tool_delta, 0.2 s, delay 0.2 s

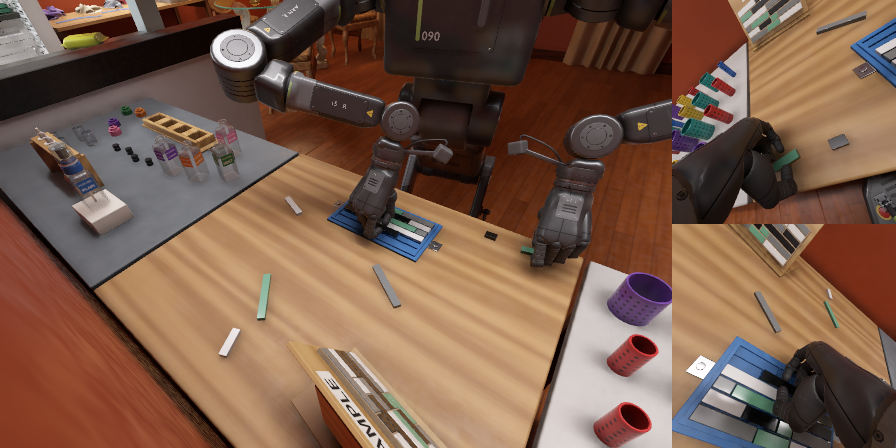R 66 482 505, 13 99 11, -65 17 -74, 3, tips 17 33 107, 19 58 108, 7 44 65, -10 41 57, -22 41 52. L 351 489 426, 6 99 11, 43 -13 89, 10, tips 18 -29 107, 18 -65 108, 6 -44 74, -10 -40 66, -21 -39 60. Base. Camera 490, -4 67 74, 100 6 0

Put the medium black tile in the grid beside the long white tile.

R500500500500500500499i500500500m500500500r500500500l501499501 L500500500500500500493t500495500i500505500m500500499r500500500l500500500 B500500500
